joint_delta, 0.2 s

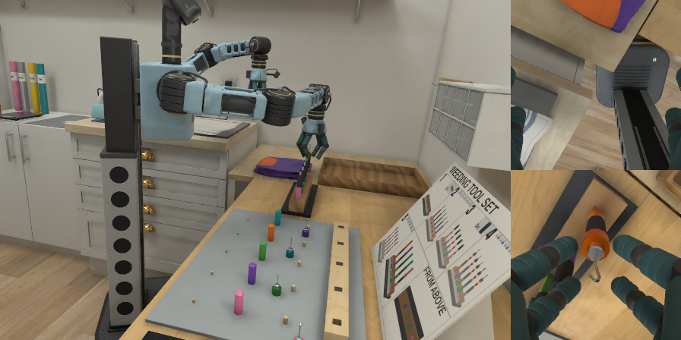R joints 85 12 -81 64 82 -95 43, 554 -41 144, 0 0 -100, 99 17 0, 24, tips 18 -20 131, 19 20 131, -19 20 131, -19 -20 131. L joints 132 59 -107 115 -63 98 -35, 393 225 299, 0 0 -100, 0 -100 0, 112, tips 19 66 131, 19 -66 131, -19 -66 131, -19 66 131. Torso joints 623. Base. Camera 66 -1250 466, 22 93 -29, 98 -21 6

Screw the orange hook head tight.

R513479483459512514143494t500504500i500495500m500496500r500505500 L500500500500500500500500 B500500500
